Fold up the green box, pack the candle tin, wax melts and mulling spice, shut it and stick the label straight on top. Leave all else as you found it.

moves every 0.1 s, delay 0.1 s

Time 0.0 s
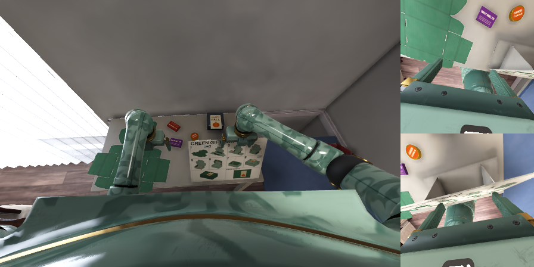C560 R536658323499600500600501503110e590596275 L448658317500600500600500503110e442613246

hold
B499501500
B498505500
B496511500
B493517501
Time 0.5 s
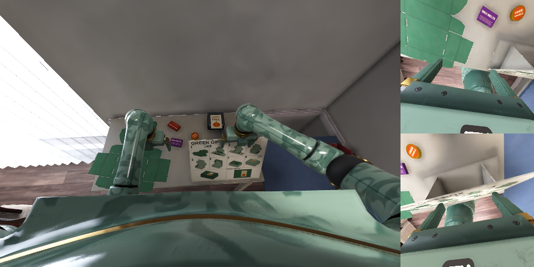C560 R535658323499600500600501503110e590596275 L448658317500600500600500503110e442613246

R498499499 L498500499 B490521501
B489526501
B487530500
B486534500
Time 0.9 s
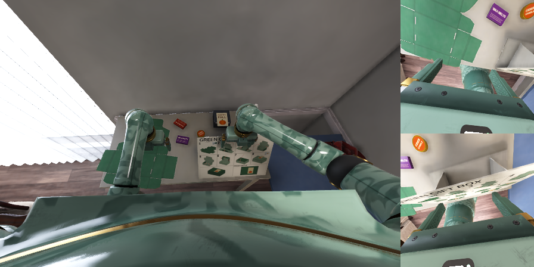C560 R535658323499600500600501503110e592596276 L448658317500600500600500503110e443613247

B484537501
B483540502
B482542501
B481544501
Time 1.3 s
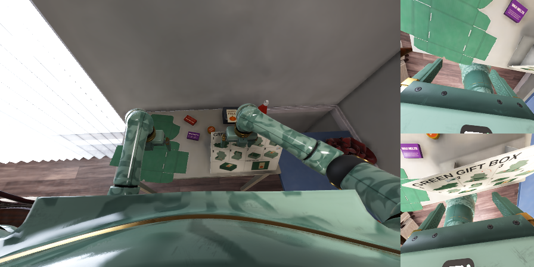C560 R535658323499600500600501503110e593596276 L448658317500600500600500503110e444613247

B481544501
B481544501
B481543501
B482543501
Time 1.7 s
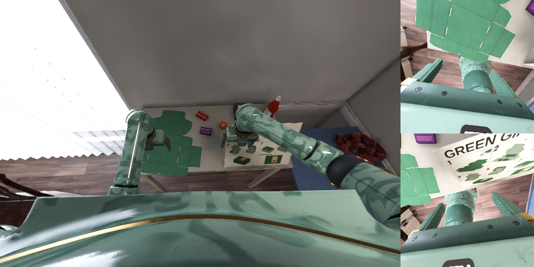C560 R536658323499600500600501503110e593596276 L448658317501600500600499503110e444613247

B483541501
B484537501
B485534501
B487531501
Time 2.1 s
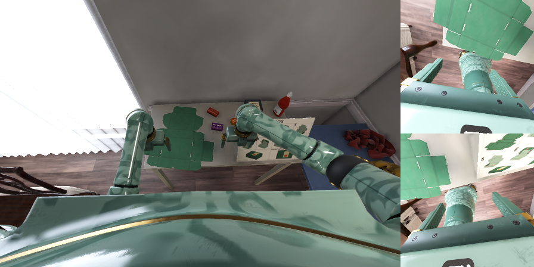C560 R536658323499600500600501503110e593596276 L449659317501600500600499503110e444613247

B488527501
B490523501
B493517501
B495512500
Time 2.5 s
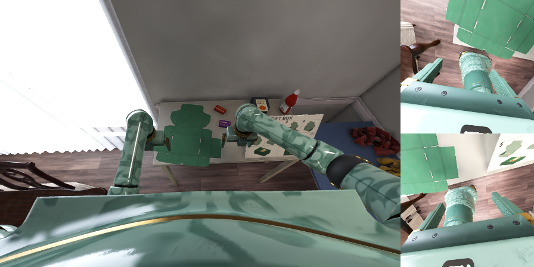C560 R536658323499600500600501503110e592596275 L449658317501600500600499503110e443613247

B497507500
hold
hold
hold
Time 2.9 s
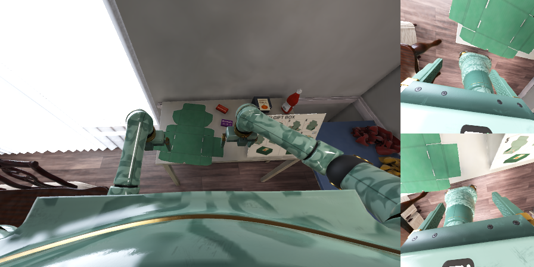C560 R536658323499600500600501503110e591596275 L449658317501600500600499503110e442613246

hold
hold
R495499507500501500496 L498499508500501500496
R490500516500502500488 L497499518500502499488
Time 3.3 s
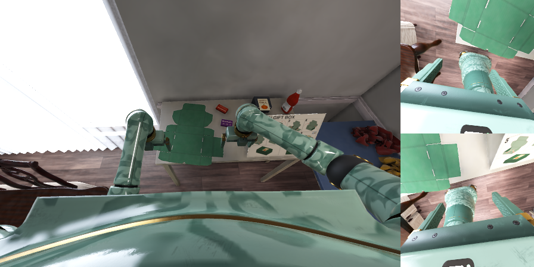C560 R535658323499600500600501503110e590596275 L448658318501600500600499503109e442613246

R484500528500503501500 L495500530500503499500
R479500537500504501492 L493499539500504499491
R476500541500505501500 L492498545500505499500
R474499543501505502492 L492498548501505498493
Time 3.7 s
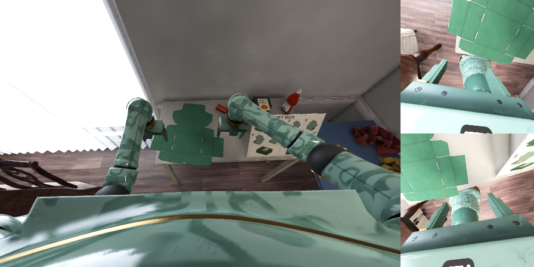C560 R528658336498600499600502497090e580595282 L446658332502600499600498497089e439610258

R474499542501505502500 L492498547501505498500
R476499538501505501496 L493498542501504499496
R482499530 L494498533501503499500
R488499520501502501500 L496498522501502499500
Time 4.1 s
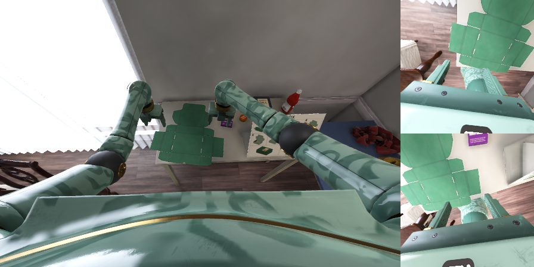C560 R517658353496600500599504490078e561589294 L443658351504600499599496491078e435600278

R494499510 L498498511
L500499503501501500500
hold
hold
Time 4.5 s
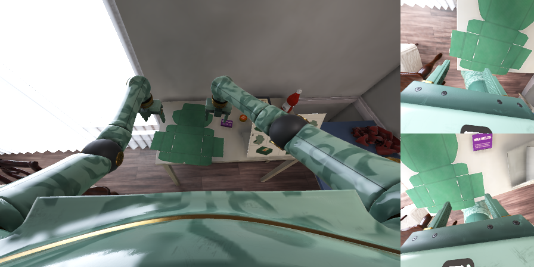C560 R514658358495600500599505489078e553585297 L442658356505600499599495489078e433595285

R500500500
R500503500e498504500 L500503499e500504500
R500508500e497511498 L500508499e501509500
R500514499e498519498 L500514500e503516500
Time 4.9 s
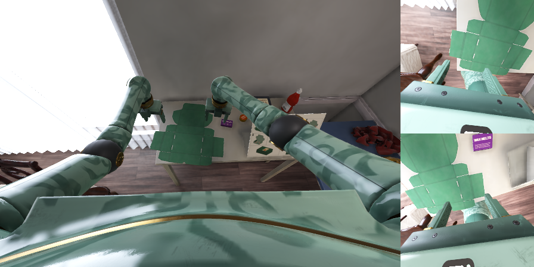C560 R514658358496600501599504489078e553584297 L442658355505600500599495489078e434594284

R500519499e498523498 L500519500e504521500
R500524500e496524498 L500524500e503522500
R500524500e495523499 L500524500e502521500
R500522499e497523499 L500522499e502521500
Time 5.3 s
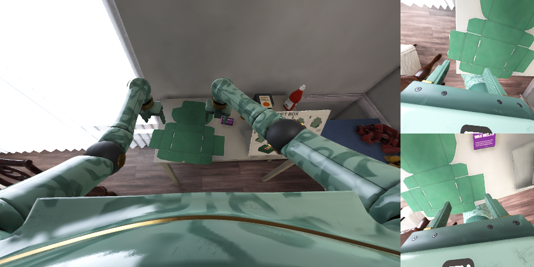C560 R514660357495600500599505489078e552586295 L442660355505600499599495489078e435594283

R500518499e500522499 L500518499e502521500
R500516500e501522500 L500516499e502521500
R500518500e500522500 L500518500e502521500
R500518500e500523500 L500519500e503521500
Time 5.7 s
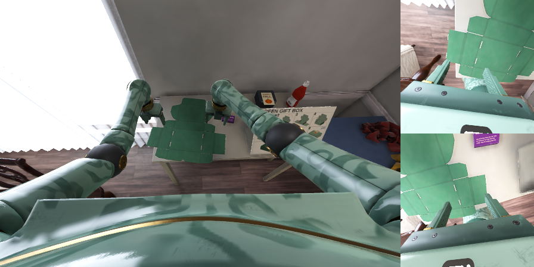C560 R514660355495600501599505489078e551587293 L442660353505600500599495489078e436596282

R500519499e499523499 L500519499e503522500
R500519499e499523500 L501519499e502522500
R499517499500500500500e500523500 L501517500e502522500
R500518499e500524500 L500518500e503522500
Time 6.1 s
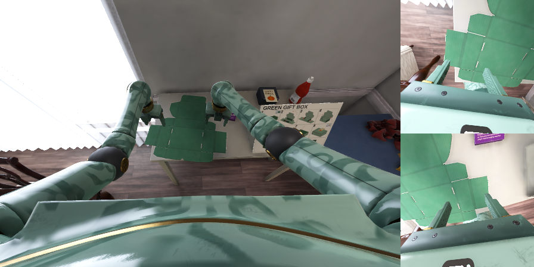C560 R514660354495600500599505489078e551589291 L442660352505600500599495489078e437597280

R501519500e500523500 L499518500e503522500
R500518500e500523500 L500518499e503522500
R500518499e499524499 L500518499e503522500
R500517500e499524499 L500517500e503521501
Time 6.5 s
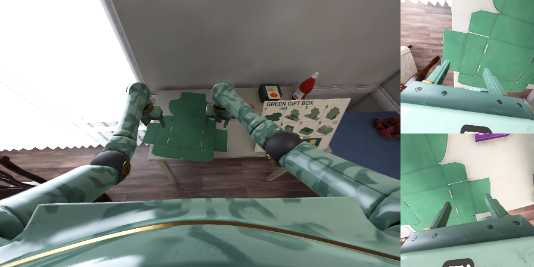C560 R515660352496600500599504489078e552591289 L442660350505600499599495489078e438598278

R500518500e499524499 L500518500e504522501
R500517500e498526498 L500517499e506523500
R500513500e498527498 L500513500e508523500
R500507500e498520498 L500507500e508517500
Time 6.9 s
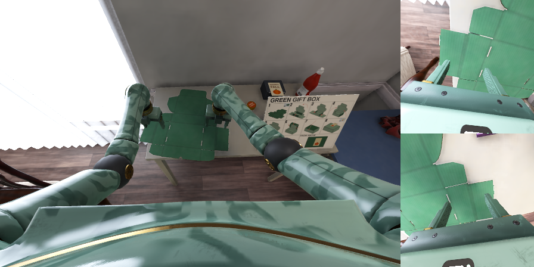C560 R515659349495600500599505489078e551593286 L442659347505600500599495489078e440599275

Re497509498 Le505506500
hold
hold
hold
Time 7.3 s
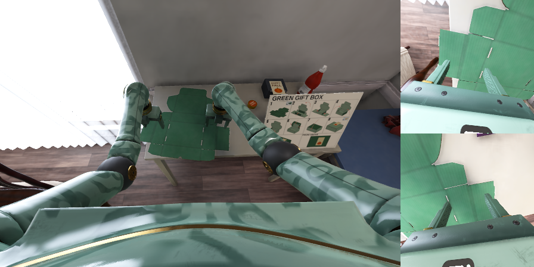C560 R515657349495600500599505489078e550596284 L442657347505600500599495489078e442601275

hold
R500499500
L500499499
R500499499e501509499 Le504508500
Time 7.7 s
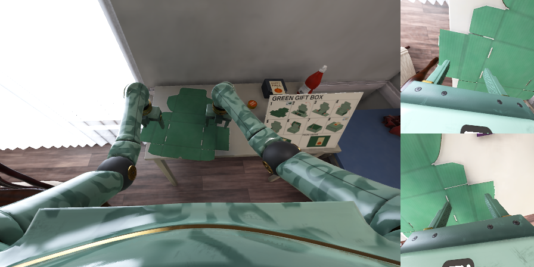C560 R515657349496600500599505489078e550596284 L442658347505600500599495489078e442601275

R500499499e502516499 L501499500e506514500
Re501519500 Le507517501
Re500519501 Le508517502
Re499522501 Le510519502
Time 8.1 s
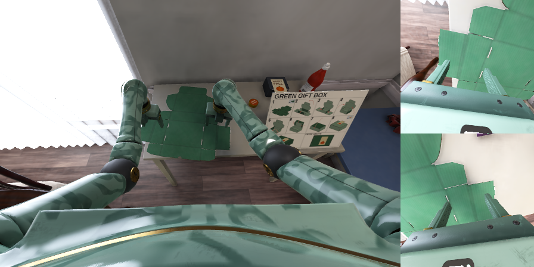C560 R515652347495600500599505489078e551596282 L442652345505600500599495489078e444600273

Re498522501 L500499499e511519503
R500500500e497522502 Le512518504
Re496521502 L500500500e512516505
Re495519502 Le512514505
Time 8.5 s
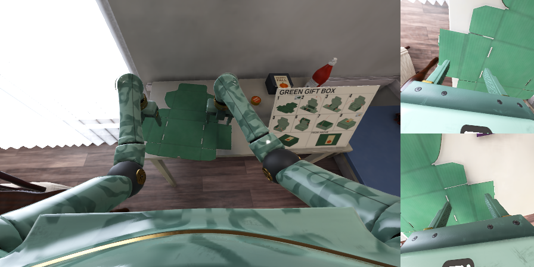C560 R515643344495600501599505489078e550597279 L442643342505600500599495489078e449600271

R499500500e496515502 L500500500e510511504
R500501500e497511501 L500501499e507509503
Re498507501 Le504506502
hold
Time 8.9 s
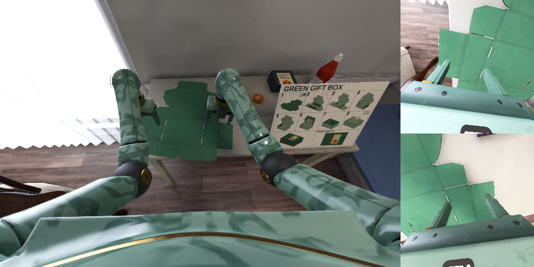C560 R515638342495600501599505489078e549599278 L442638339505600500599495489078e454600271

R500500499
hold
hold
hold
R499503506 L502502507
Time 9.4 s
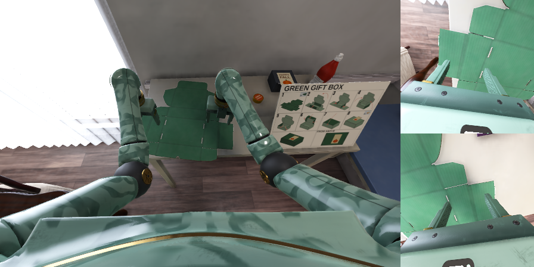C560 R515637341495600500599505489078e549599278 L442638339505600500599495489078e454600271

R498507514 L505505516
R497510521 L507507525
R496511524 L508507529
R497509521501500500500 L509507531
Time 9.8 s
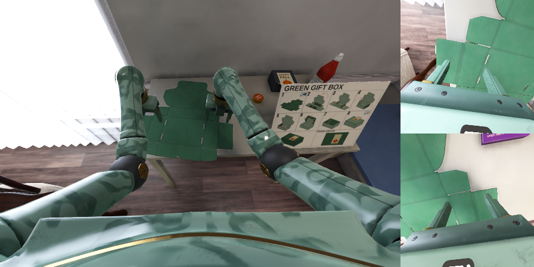C560 R514640347496600500599504489078e549596282 L444640346505600499599495489078e450597276

R498507516 L509508530
R499504509 L507506525
L505504520501500500500
L503502511
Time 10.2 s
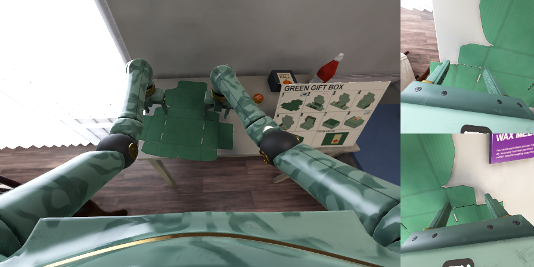C560 R513644354496600500599504489078e547589288 L448643358504600499599496489078e445588287

hold
hold
hold
R498505500 L501505500
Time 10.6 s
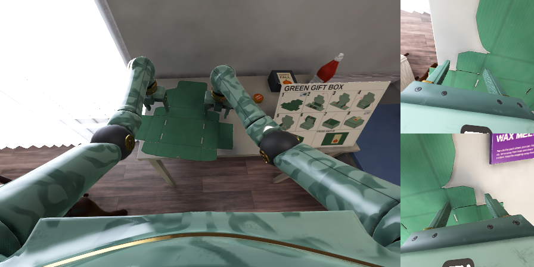C560 R513644354496600501599504489078e547590288 L448644361504600499599496489078e444585289

R496511501 L502511500
R495513502 L502513500
R496512502 L502512500
R497511501
